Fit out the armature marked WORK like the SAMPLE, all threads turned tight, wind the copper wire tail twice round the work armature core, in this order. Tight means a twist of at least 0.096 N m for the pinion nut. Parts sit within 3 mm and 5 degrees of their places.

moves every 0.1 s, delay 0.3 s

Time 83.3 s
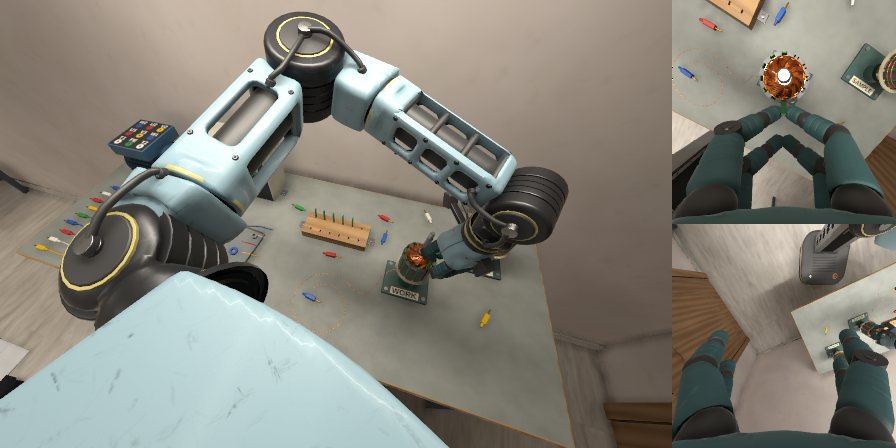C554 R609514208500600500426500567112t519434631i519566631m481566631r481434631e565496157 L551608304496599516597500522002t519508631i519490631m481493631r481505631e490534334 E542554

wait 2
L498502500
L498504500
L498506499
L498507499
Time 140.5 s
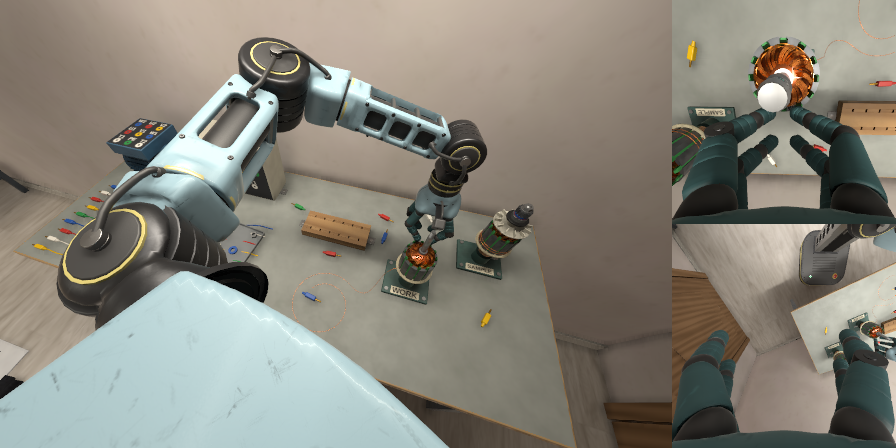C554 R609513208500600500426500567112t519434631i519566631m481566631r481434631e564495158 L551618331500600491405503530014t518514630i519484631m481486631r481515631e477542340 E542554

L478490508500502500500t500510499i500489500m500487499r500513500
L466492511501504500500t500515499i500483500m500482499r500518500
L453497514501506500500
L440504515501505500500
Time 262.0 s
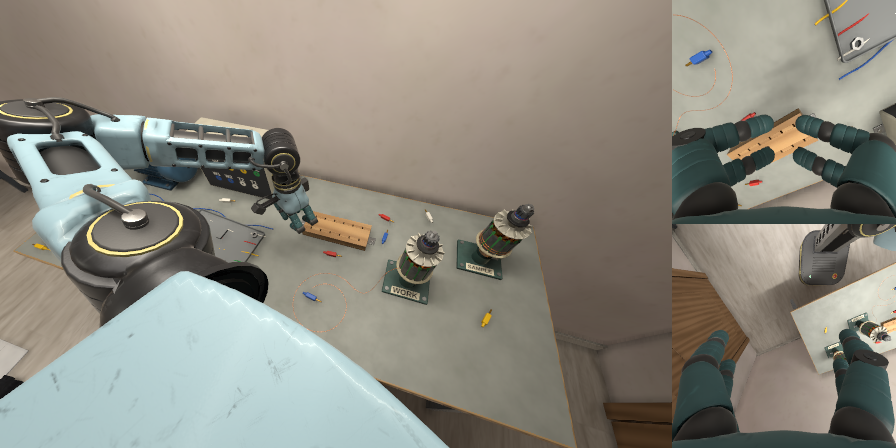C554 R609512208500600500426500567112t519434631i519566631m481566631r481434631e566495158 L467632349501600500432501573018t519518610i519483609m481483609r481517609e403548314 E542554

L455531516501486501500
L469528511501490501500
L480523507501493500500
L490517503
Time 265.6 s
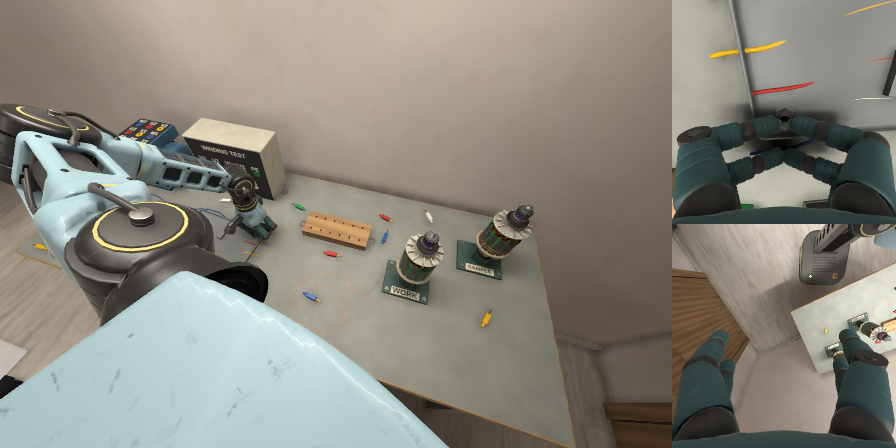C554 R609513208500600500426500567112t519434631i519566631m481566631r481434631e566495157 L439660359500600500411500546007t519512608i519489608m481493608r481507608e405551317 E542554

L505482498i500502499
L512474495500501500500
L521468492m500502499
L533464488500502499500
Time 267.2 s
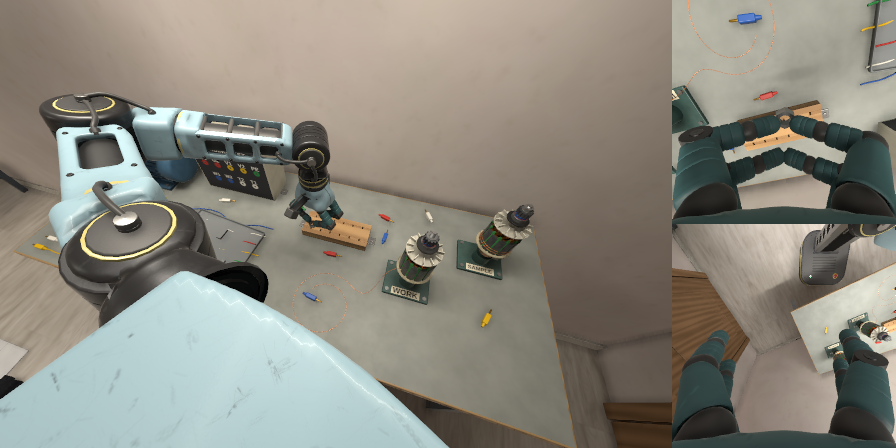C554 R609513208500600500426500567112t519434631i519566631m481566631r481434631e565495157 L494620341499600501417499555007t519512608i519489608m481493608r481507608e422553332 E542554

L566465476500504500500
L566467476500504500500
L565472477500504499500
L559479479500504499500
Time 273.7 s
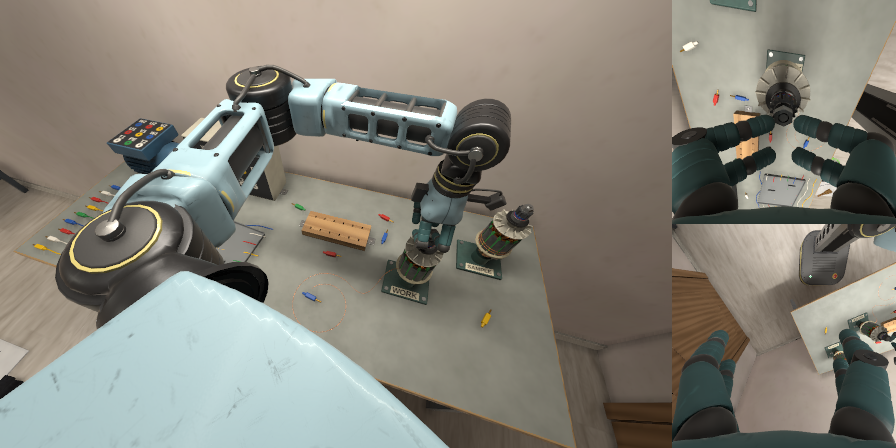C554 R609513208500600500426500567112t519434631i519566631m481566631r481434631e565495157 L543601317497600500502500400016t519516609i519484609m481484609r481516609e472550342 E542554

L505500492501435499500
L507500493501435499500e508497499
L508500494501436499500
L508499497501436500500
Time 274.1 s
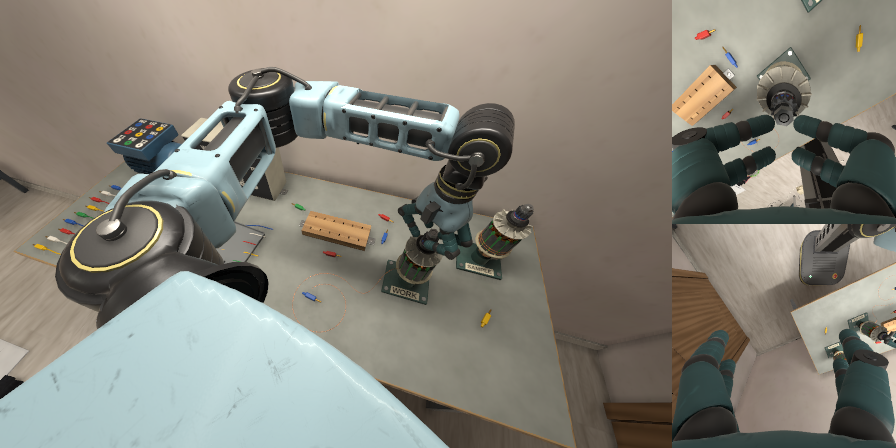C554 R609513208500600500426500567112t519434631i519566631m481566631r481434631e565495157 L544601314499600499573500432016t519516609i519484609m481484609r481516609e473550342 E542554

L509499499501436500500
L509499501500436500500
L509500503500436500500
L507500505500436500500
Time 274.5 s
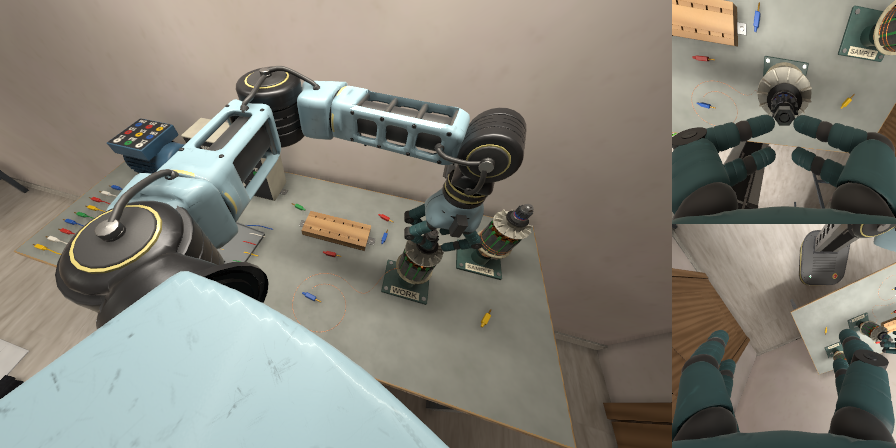C554 R609513208500600500426500567112t519434631i519566631m481566631r481434631e565495157 L548601313500600500600500504016t519516609i519484609m481484609r481516609e476550341 E542554

L506500506501435500500
L504500508501435500500
L503500508500436500500e501498501
L501499509500436499500e499497500
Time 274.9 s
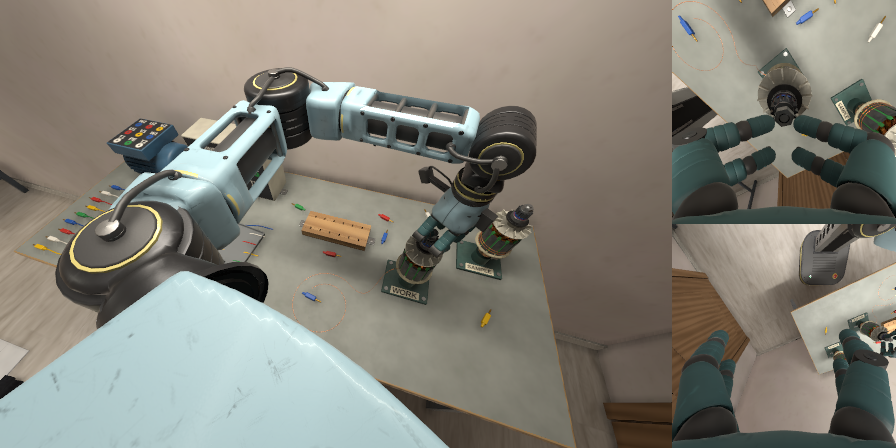C554 R609513208500600500426500567112t519434631i519566631m481566631r481434631e565496157 L551601315500600500567500574016t519516609i519484609m481484609r481516609e479550340 E542554

L500499510500436500500e497498501
L498501510500436500500e496499501
L496502510500437500500t500495500i500505500m500505500r500495500
L495503508500444500500
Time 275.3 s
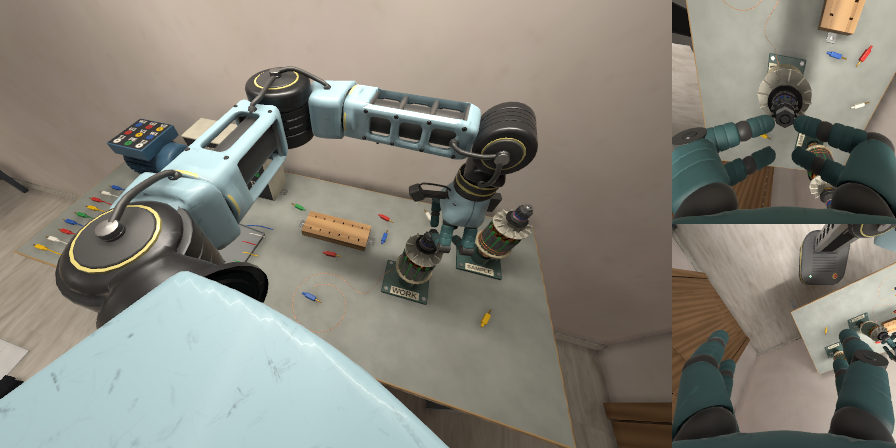C554 R609513208500600500426500567112t519434631i519566631m481566631r481434631e565496157 L552601318500600500494500600016t519516609i519484609m481484609r481516609e479549340 E542554

L494502506500455500500t500495500i500505500m500505500r500495500
L495502503500472500500t500499500i500505500m500505500r500495500
Lt500501500i500500499m500505500r500495500
Lt500501500m500505500r500495500
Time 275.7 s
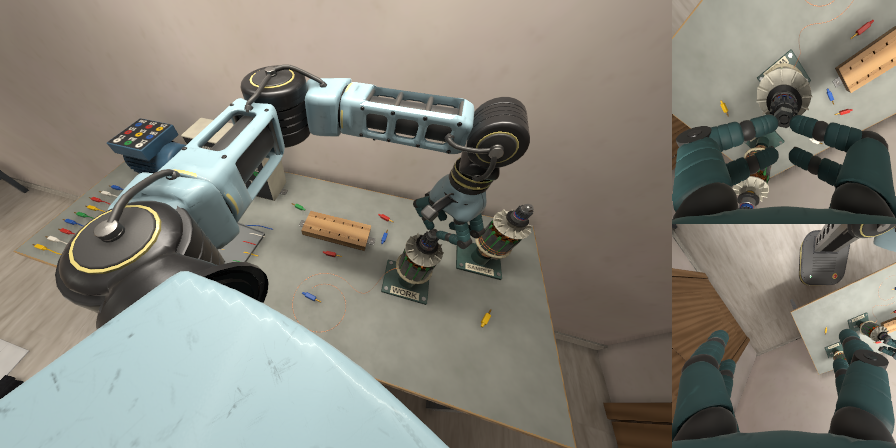C554 R609513208500600500426500567112t519434631i519566631m481566631r481434631e565495157 L551602321500600500436500577008t519512609i519488609m481488609r481512609e477549341 E542554

Lt500499500i500501500m500501500r500499500
Lt500498499i500504499m500502498r500499498
L499501499500503500500t500496498i500506497m500504496r500497496
L500501498501515500500i500507496m500505495r500495496
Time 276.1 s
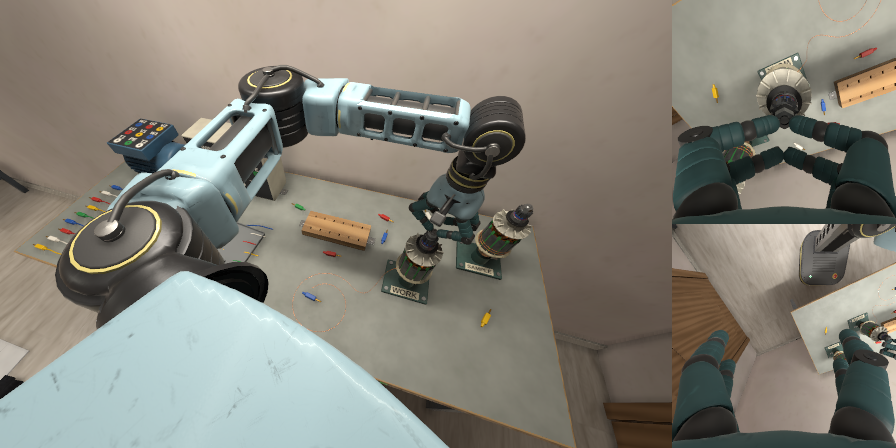C554 R609513208500600500426500567112t519434631i519566631m481566631r481434631e565495158 L550602321500600500423500564007t519512609i519488608m481493610r481507609e477549341 E542554

L502501496500531500500t500495497
L503501493500549499500m500504497
L503501490500561499500i500507496
L501501489500568499500
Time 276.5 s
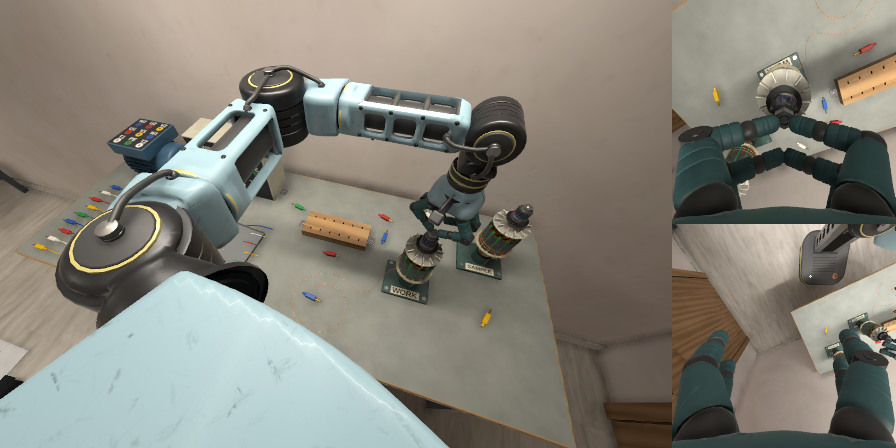C554 R609513208500600500426500567112t519434631i519566631m481566631r481434631e565495157 L551602321499600500434500575007t519512609i519488609m481494607r481506607e477549341 E542554

L499501488500570500500
L497502488500571500500
L495501489500571500500
L492501490500571499500
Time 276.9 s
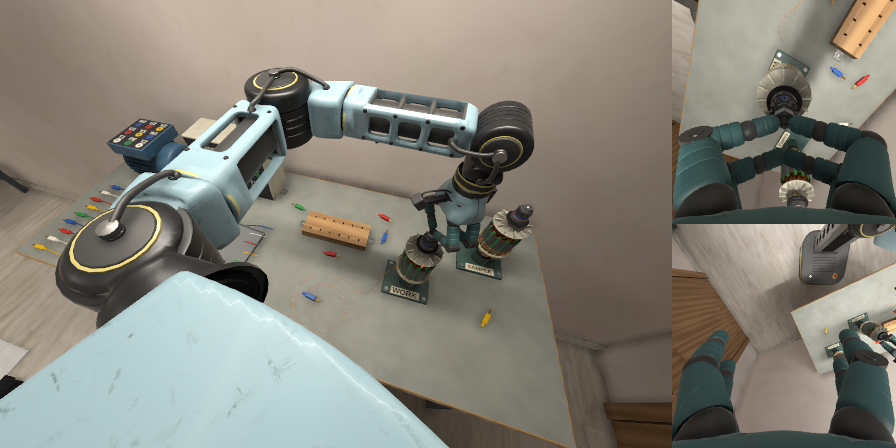C554 R609513208500600500426500567112t519434631i519566631m481566631r481434631e565495157 L552602318500600500505500600007t519511609i519488609m481494607r481506607e479550340 E542554

L490501491500571499500
L489501493500571500500e493498503
L488502495500571500500
L487501498500571500500
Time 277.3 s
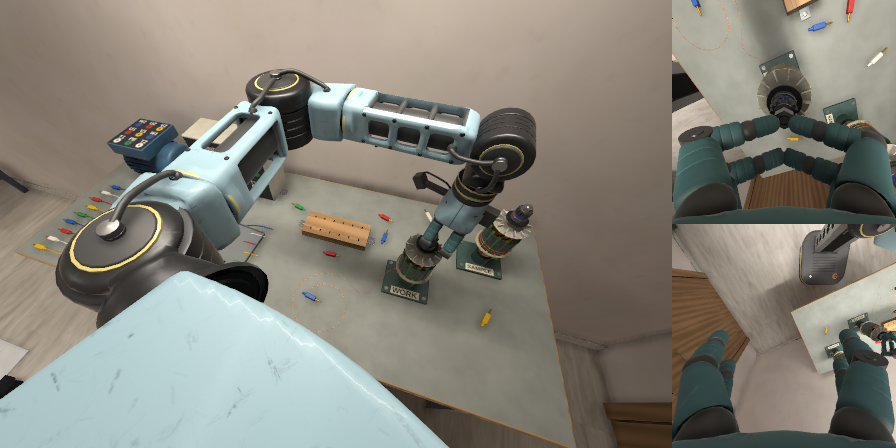C554 R609513208500600500426500567112t519434631i519566631m481566631r481434631e565495157 L550602314500600500578500562007t519512609i519489609m481494607r481506607e478550341 E542554

L487501500499571500500
L488501502499571500500
L489501505500570500500
L490501507500571500500
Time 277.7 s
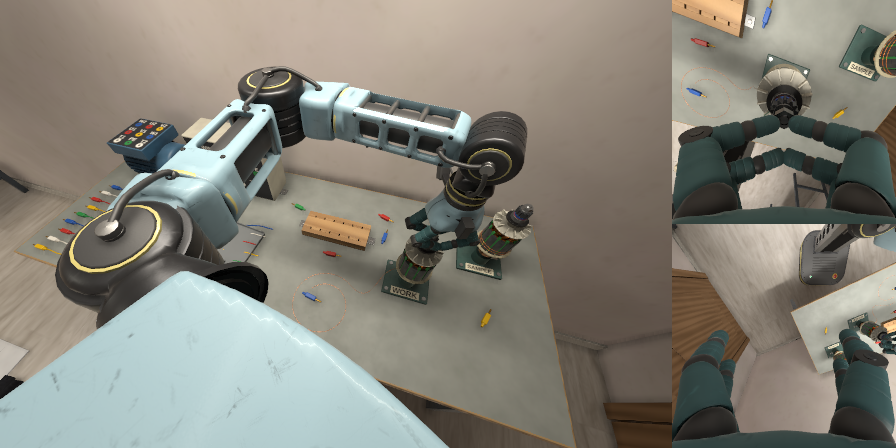C554 R609513208500600500426500567112t519434631i519566631m481566631r481434631e565495157 L547602313500600501600500492007t519512609i519489609m481494607r481506607e476550341 E542554

L492501508500571501500
L494501509500571501500
L496502510500570500500e494497502
L498502510500571500500e496497501
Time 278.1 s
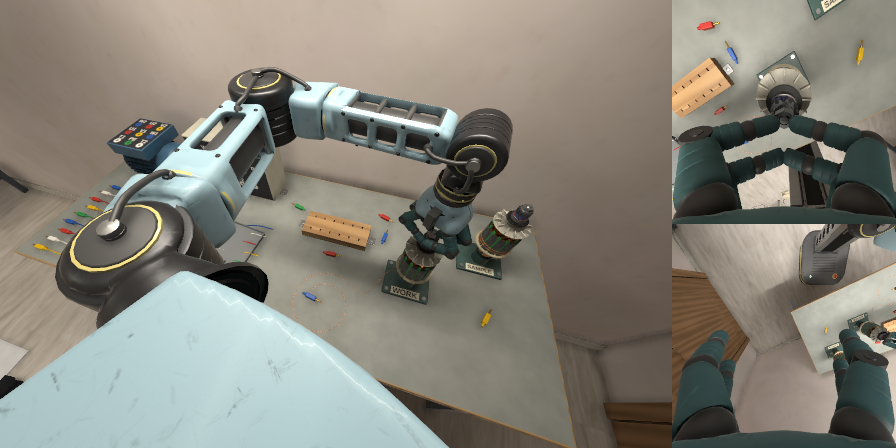C554 R609513208500600500426500567112t519434631i519566631m481566631r481434631e565495157 L544602316500600500550500413007t519511609i519488609m481494607r481506607e472550342 E542554

L501501510500571500500
L503501510500571501500
L505501508500569501500
L505501506500562500500
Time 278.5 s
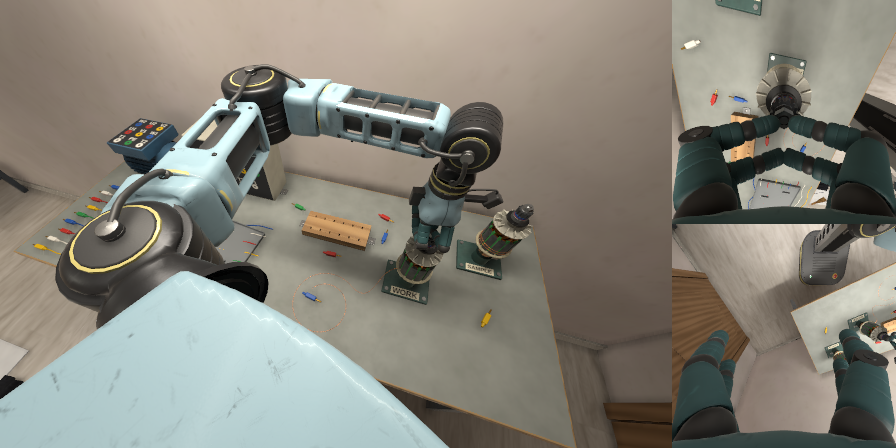C554 R609513208500600500426500567112t519434631i519566631m481566631r481434631e565495157 L543602319500600500468500405007t519511609i519488609m481494607r481506607e470549342 E542554

L505501504500551500500t500497498i500506497m500503498r500497498
L503500502500532500500t500499499i500502499m500501499r500499499
L501499501501516500500t500501500i500499500m500499500r500501500
L499498500t500503500i500496500m500497500r500503500
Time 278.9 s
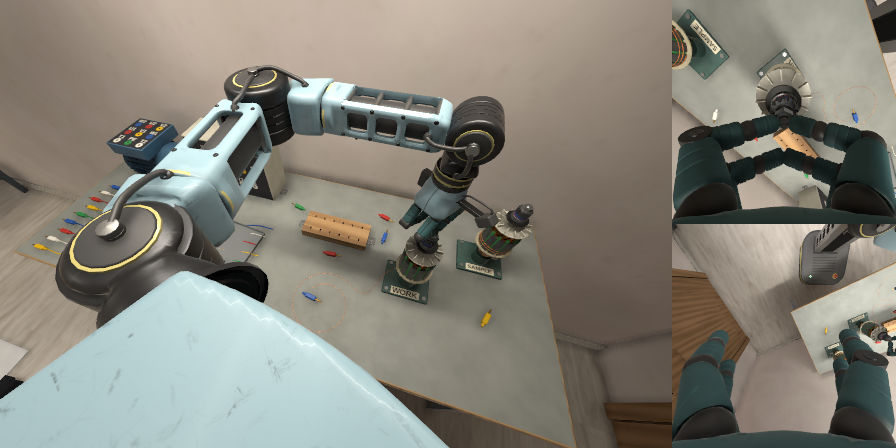C554 R609513208500600500426500567112t519434631i519566631m481566631r481434631e565495157 L545602322500600500412500453007t519511609i519488609m481494607r481506607e471550342 E542554

L498497499500499500500t500505500i500495500m500495500r500505500
L496497498500486500500t500503500i500497500m500493500r500507500
L495498497500470500500t500502500m500493501r500507501
L493499495500453500500
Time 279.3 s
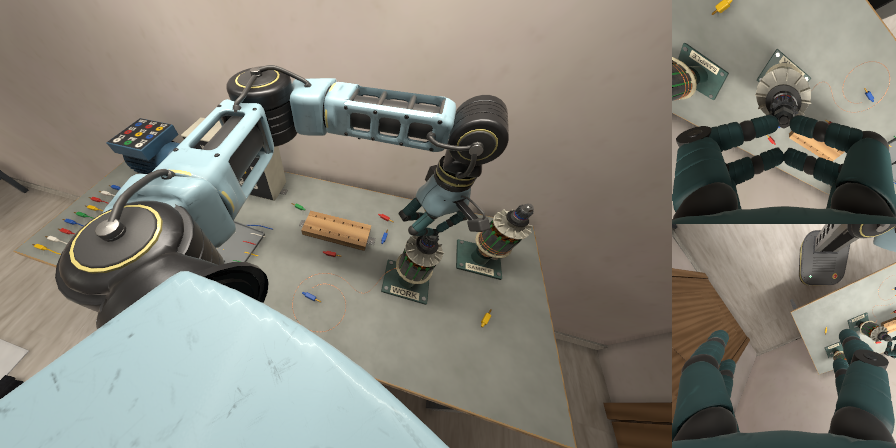C554 R609513208500600500426500567112t519434631i519566631m481566631r481434631e565495157 L546602322500600500406500466011t519513609i519487609m481492608r481508607e472550342 E542554

L492500493500441500500r500503501
L492500491500434500500e496498502
L494500490500431500500e498497500
L497499489500430500500
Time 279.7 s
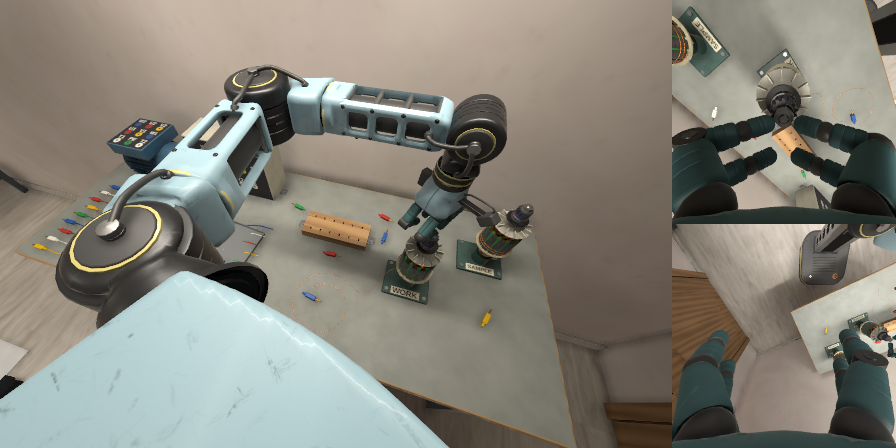C554 R609513208500600500426500567112t519434631i519566631m481566631r481434631e565495157 L544601321500600500434500425016t519516609i519484609m481485608r481515608e471550342 E542554

L499499489500430500500
L501499489500430500500
L503500489500431500500
L506500491500431500500
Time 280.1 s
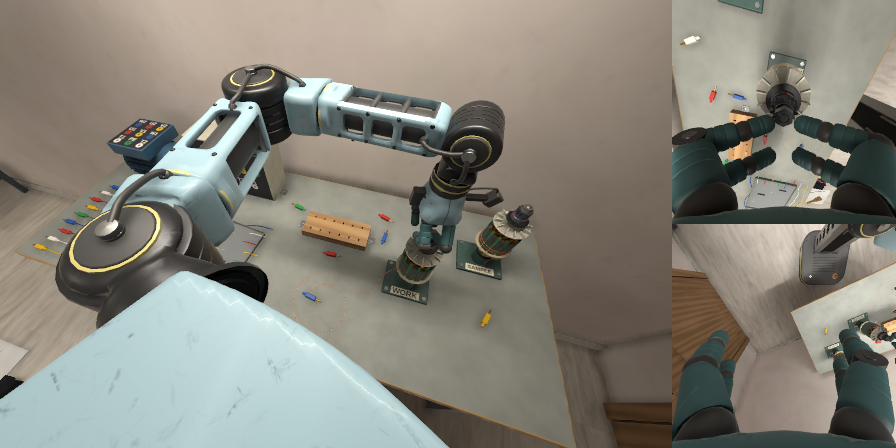C554 R609513208500600500426500567112t519434631i519566631m481566631r481434631e565496157 L543601317500600500513500401016t519516609i519484609m481484609r481516609e471549342 E542554

L507500492500431500500
L508499494500430500500e511498498
L509499496500430500500e510496497
L510499499500430500500
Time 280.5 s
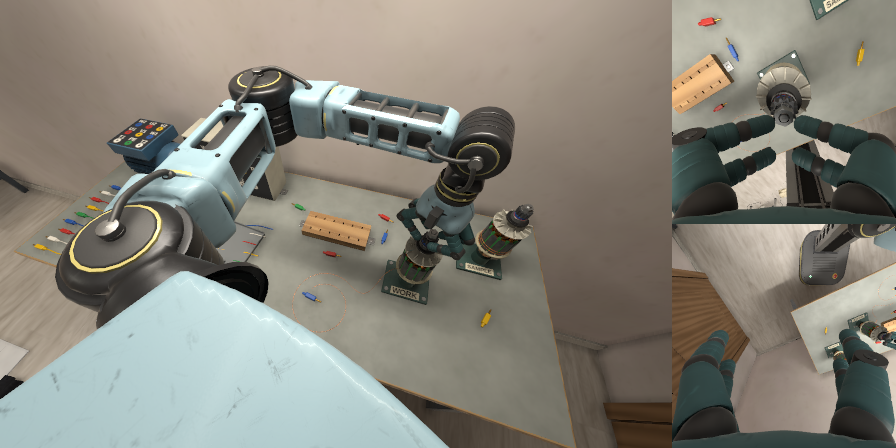C554 R609513208500600500426500567112t519434631i519566631m481566631r481434631e565495157 L545601314500600500583500445016t519516609i519484609m481484609r481516609e474550342 E542554

L510500501501431500500
L509500504501431500500
L508500506500431500500
L506500508500430500500
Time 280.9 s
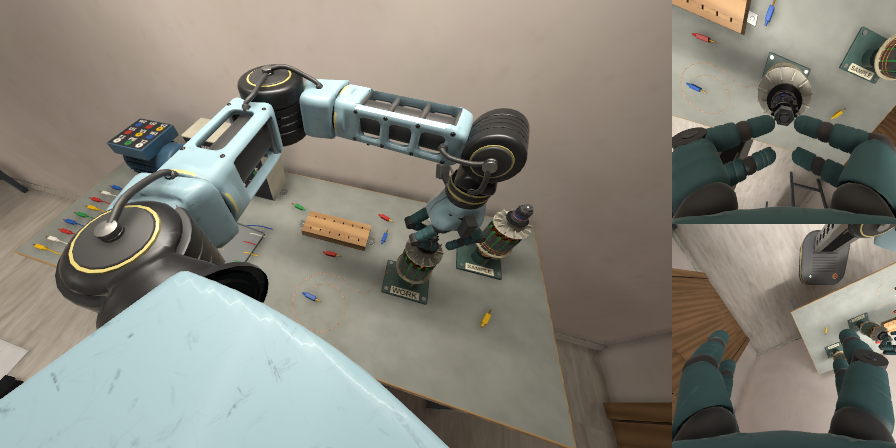C554 R609513208500600500426500567112t519434631i519566631m481566631r481434631e565495157 L549601313500600500596500527016t519516609i519484609m481484609r481516609e477549341 E542554

L504500509500430500500
L502499510500431500500
L500499510500431499500
L498501510501431500500e496497501
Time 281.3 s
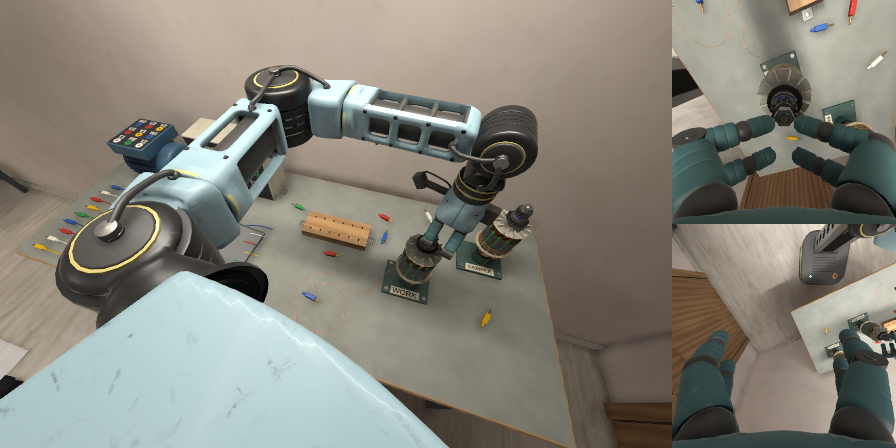C554 R609513208500600500426500567112t519434631i519566631m481566631r481434631e565495157 L551601315500600500552500585016t519516609i519484609m481484609r481516609e479549340 E542554

L496503510501432500500t500495500i500505500m500504500r500496500
L495503509500440500500
L494502507500451500500m500505500r500496500
L495501504500469500500t500499500i500505500m500505500r500496500
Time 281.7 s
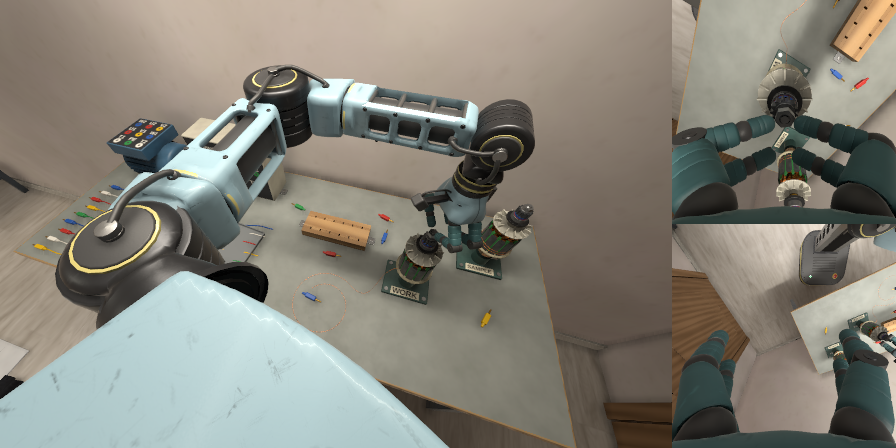C554 R609513208500600500426500567112t519434631i519566631m481566631r481434631e565495157 L552602319500600500460500592014t519515609i519485609m481485609r481515609e478549340 E542554

L497501501t500501500i500499500r500496500
Li500499500m500504500r500496500
Lm500504500r500496500
Lm500504501r500496501
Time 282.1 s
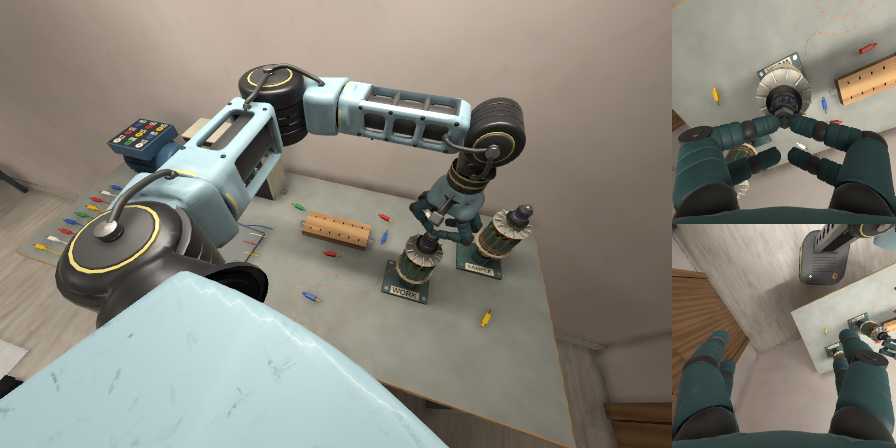C554 R609513208500600500426500567112t519434631i519566631m481566631r481434631e565496157 L551602321500600500424500565007t519512609i519489609m481491609r481510609e477549341 E542554

L499501499500503500500t500499500i500501500m500500499r500500499
L500501498500515500500t500498499i500504498m500502497r500498497
L502501496500530500500
L503501493500547499500t500497499i500504498m500503498r500497498
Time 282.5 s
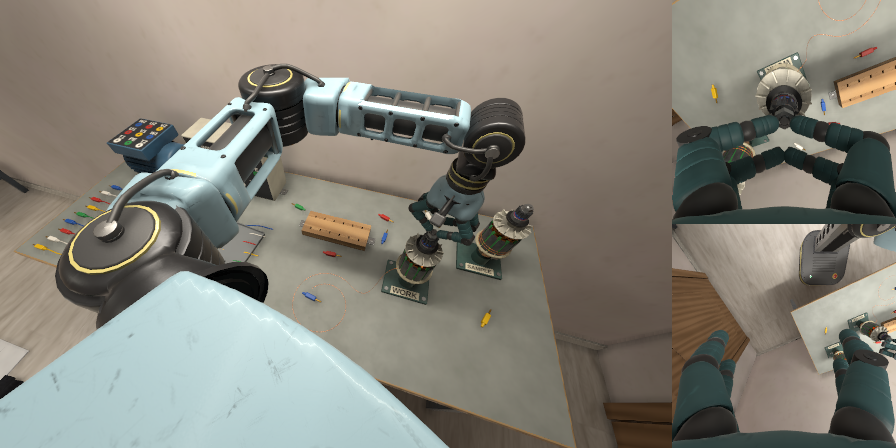C554 R609513208500600500426500567112t519434631i519566631m481566631r481434631e565495157 L551602321500600500424500565009t519513608i519488608m481493609r481507609e477549341 E542554

L503501491500560499500i500505498m500503498r500497498
L501501489500567500500t500497498i500506497m500504498r500496498
L499501488500570500500t500496498
L497501488500570500500m500504497
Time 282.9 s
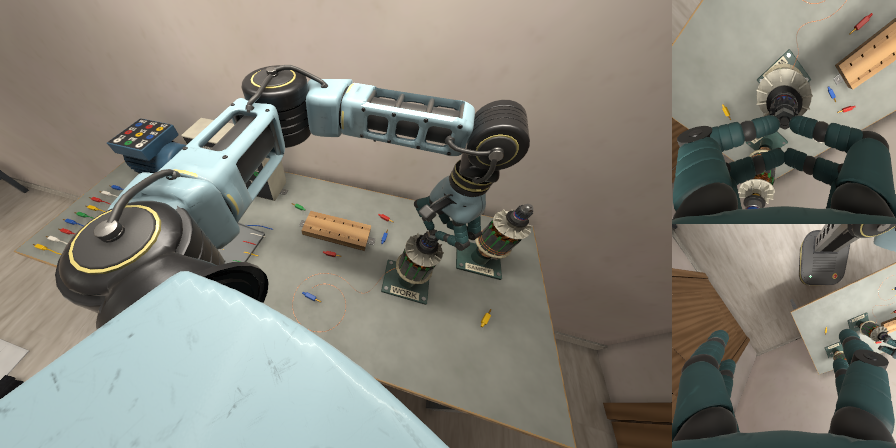C554 R609513208500600500426500567112t519434631i519566631m481566631r481434631e565495157 L552602319500600500463500593008t519512608i519488608m481494607r481507607e478549341 E542554

L495501489500570500500
L492501490500570500500e496498500
L491501491499571500500
L489501493499571500500
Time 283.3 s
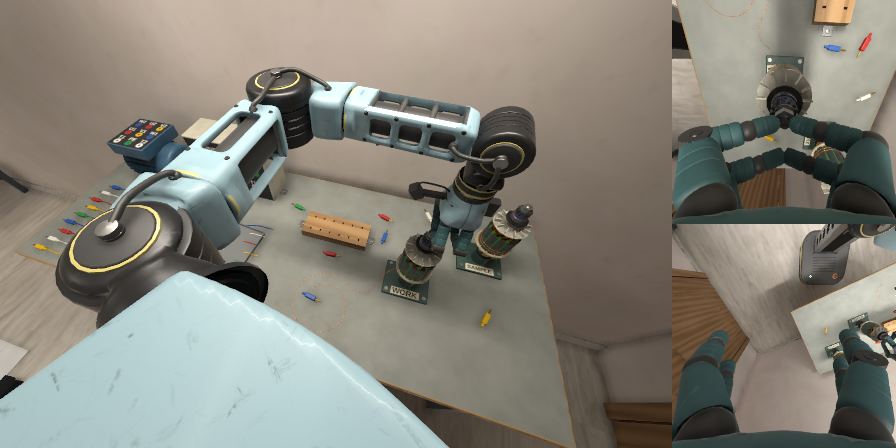C554 R609513208500600500426500567112t519434631i519566631m481566631r481434631e565496157 L551602316500600500546500589007t519512608i519489608m481494607r481506608e479550340 E542554

L488501495499571500500
L488501498500570500500
L488501500500570500500
L488501503499570500500
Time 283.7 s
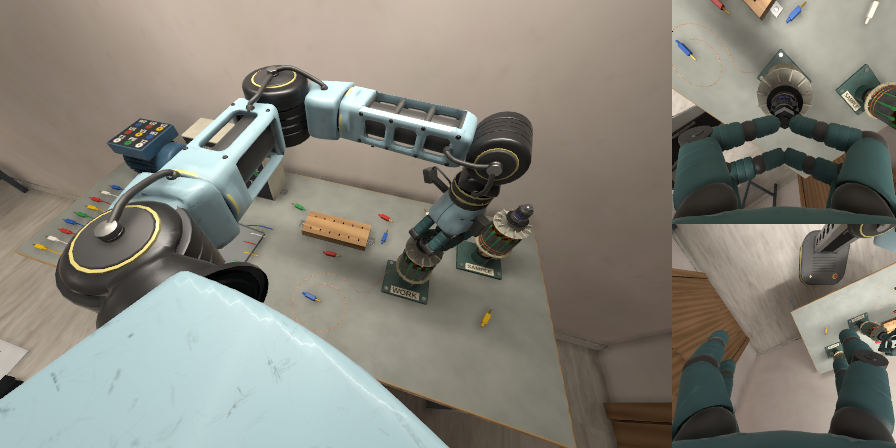C554 R609513208500600500426500567112t519434631i519566631m481566631r481434631e565495157 L549602313500600500597500523007t519512608i519489608m481494607r481506608e477549341 E542554

L489501505499570500500
L490501507499570500500
L492501508500570500500e491499503
L494501509500571500500e493498501
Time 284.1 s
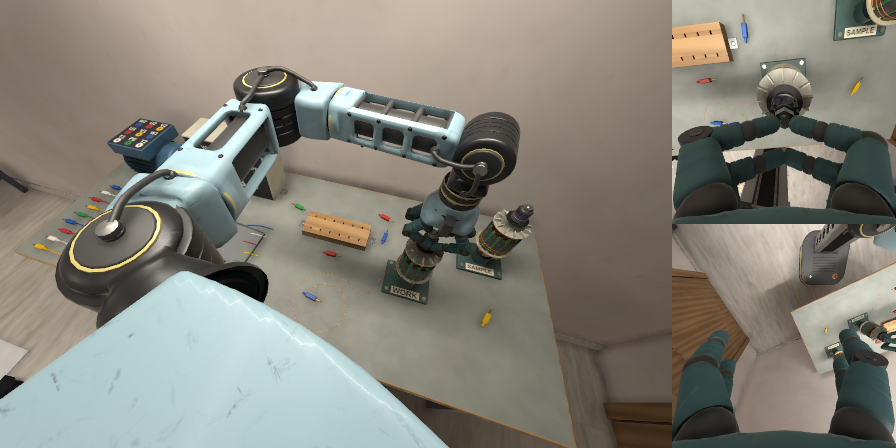C554 R609513208500600500426500567112t519434631i519566631m481566631r481434631e565495157 L545602314500600500587500451007t519512608i519489608m481494607r481506608e475550342 E542554

L496501510500571500500e495498501
L499501510500570500500
L501501510500570500500
L503501509500570500500
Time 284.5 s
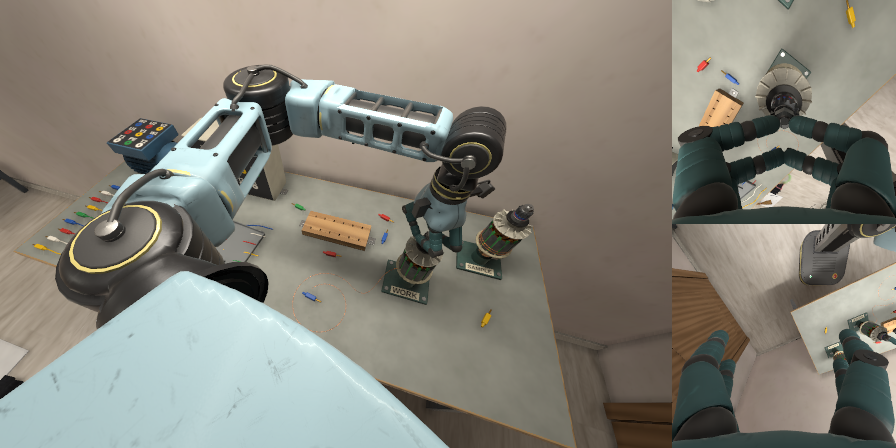C554 R609513208500600500426500567112t519434631i519566631m481566631r481434631e565495157 L543602317500600500509500400007t519512608i519489608m481494607r481506608e471549342 E542554

L505501508500569501500
L506501506500561501500
L505501504501550500500t500497498i500505497m500503498
L503500502500532500500t500499499i500502499m500501499r500499499
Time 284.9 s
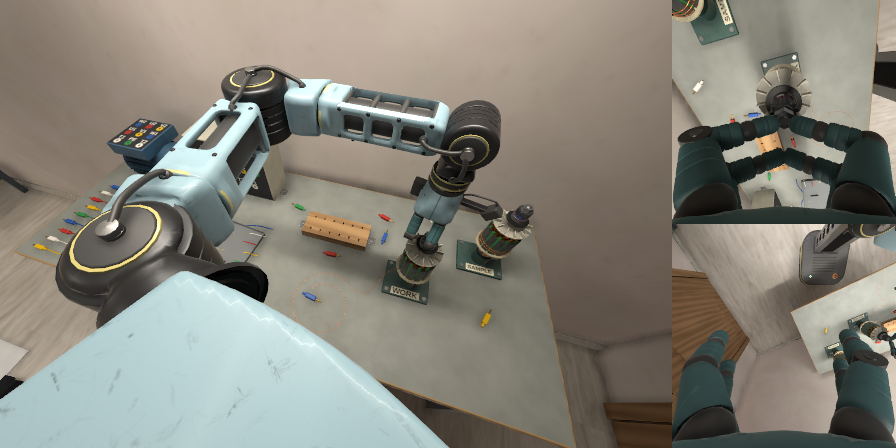C554 R609513208500600500426500567112t519434631i519566631m481566631r481434631e565496157 L544602321500600500432500427007t519512608i519488608m481494607r481506608e471550342 E542554

L501499500500516500500t500501500i500499500m500499500r500501500
L499498500t500504500i500497500m500497500r500503500
L498496499501499499500t500505500i500495500m500496500r500505500
L496496499501486499500t500503500i500497500m500492500r500507500
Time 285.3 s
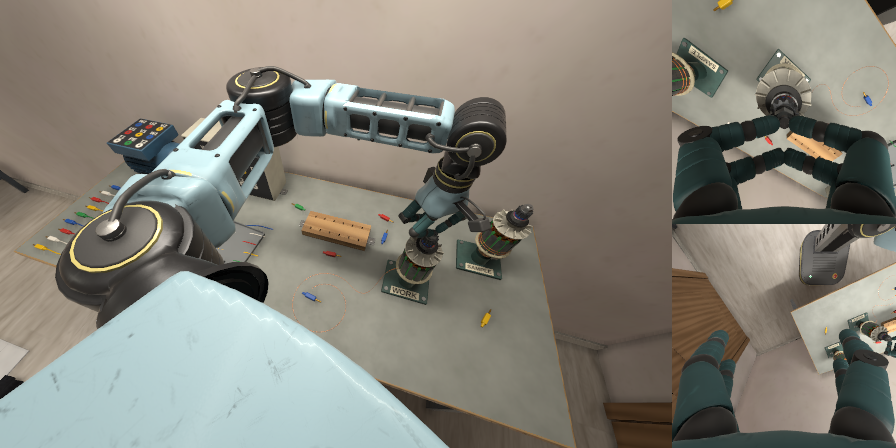C554 R609513208500600500426500567112t519434631i519566631m481566631r481434631e565495157 L546602322500600500407499464007t519512608i519488608m481494608r481507608e472550342 E542554

L495498497500470500500m500493501r500506501
L493499495500452500500t500500501i500499501r500505501e496498502
L492500493500440500500m500497501e496497500
L493500491500434500500e496498501
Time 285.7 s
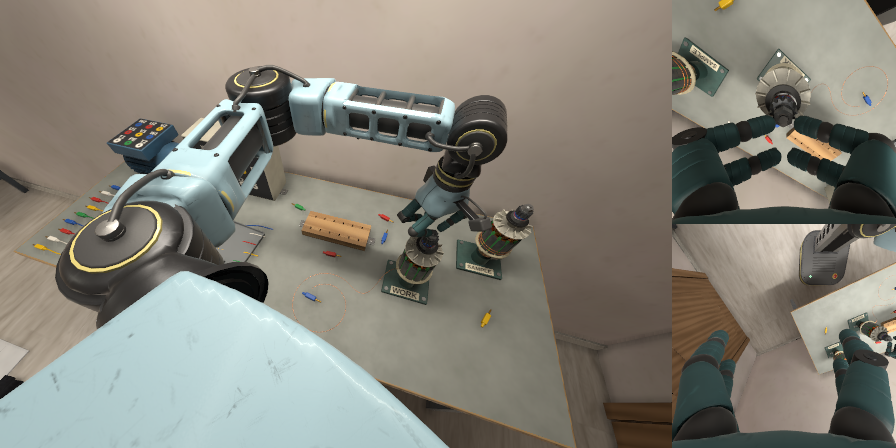C554 R609513208500600500426500567112t519434631i519566631m481566631r481434631e565495157 L545602322500600500412500452015t519516608i519485608m481487608r481513608e471550342 E542554

L494500490500432500500e499499500
L496499489500431500500e500498500
L499499489500430500500
L501500489500430500500
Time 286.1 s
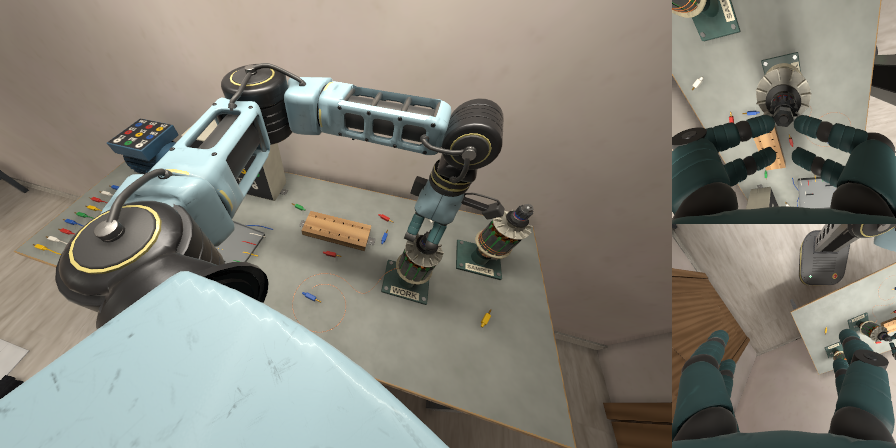C554 R609513208500600500426500567112t519434631i519566631m481566631r481434631e565496157 L543602319500600500470500404016t519516609i519484609m481484609r481516609e470549342 E542554

L503500489500430500500
L505500491500431500500
L507499492500431500500
L509499494500431500500
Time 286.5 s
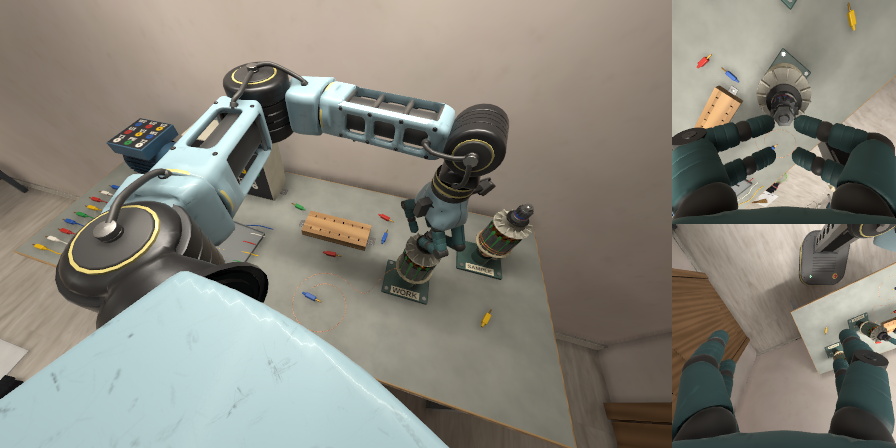C554 R609513208500600500426500567112t519434631i519566631m481566631r481434631e565495157 L543601315500600500553500415016t519516609i519484609m481484609r481516609e472549342 E542554

L509500496500430500500
L510500499500430500500
L510500501500430500500e510497497
L509499504500431500500
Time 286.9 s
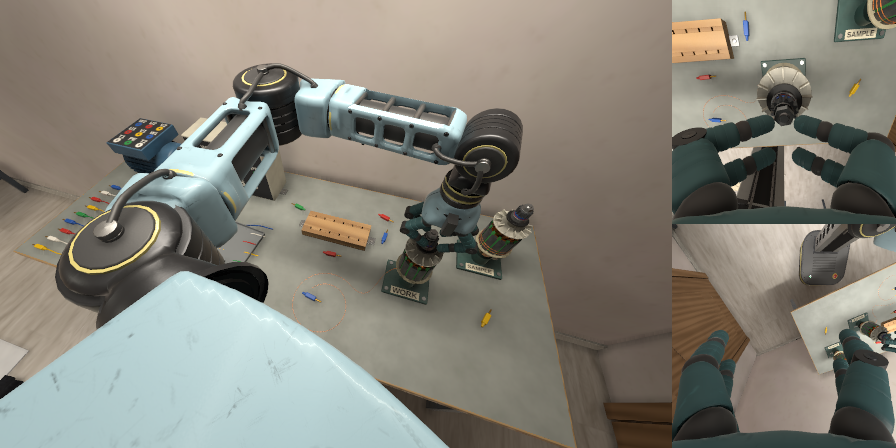C554 R609513208500600500426500567112t519434631i519566631m481566631r481434631e565495157 L547601313500600500599500484016t519516609i519484609m481484609r481516609e476549341 E542554

L508499506501431500500
L506499508501431500500
L504500509501430500500
L502500510500430499500
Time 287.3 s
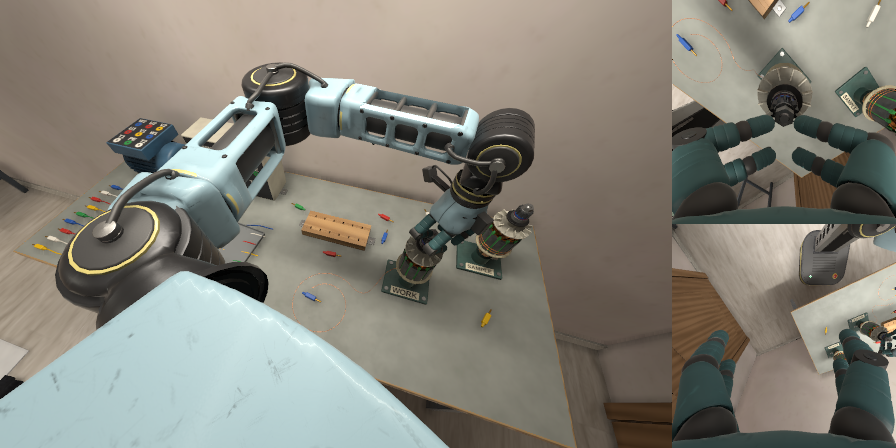C554 R609513208500600500426500567112t519434631i519566631m481566631r481434631e565495157 L550601314500600500583501556016t519516609i519484609m481484609r481516609e478548341 E542554

L500500510500431499500
L498501510500431500500
L496502510500432500500t500495500i500505500m500505500r500495500
L495503509500440500500e496498501
